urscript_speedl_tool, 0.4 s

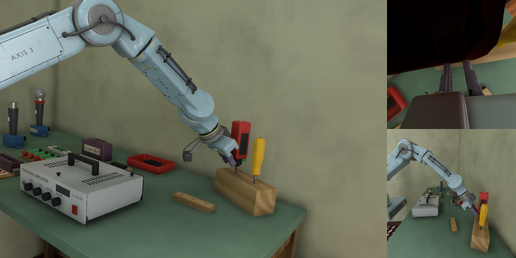R 122 239 890, 56 77 30, 48 0 -88, 20. Base. Camera 352, 2 18 98, 100 -10 0

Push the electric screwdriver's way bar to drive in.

speedl(in_tool([0.009, 0.001, 0.008, 0.00, 0.00, 0.00]), a=5)
rq_move(183)
set_base([0.000, 0.000, 0.000])
